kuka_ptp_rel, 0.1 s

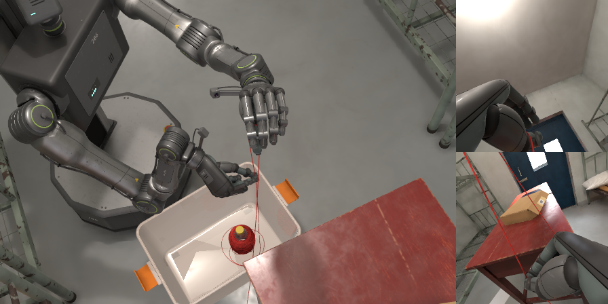R joints 42 5 124 -8 -106 86, 720 -187 877, 66 51 -54, 55 -83 -11, 0, tips 17 50 148, 20 61 149, 8 53 75, -12 51 67, -26 49 60. L joints 101 -4 35 108 -21 -67, 793 -299 1332, 42 -90 -10, -7 8 -99, 13, tips 17 -40 148, 25 -71 149, 5 -72 149, -15 -72 145, -33 -75 130. Torso joints 470. Camera 1009 -769 2321, -24 39 -89, 93 35 -9

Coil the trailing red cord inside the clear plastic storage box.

R: PTP_REL {A1 -0.58, A2 -0.62, A3 0.23, A4 0.63, A5 0.53, A6 -0.11}
L: GRIP(13.3)
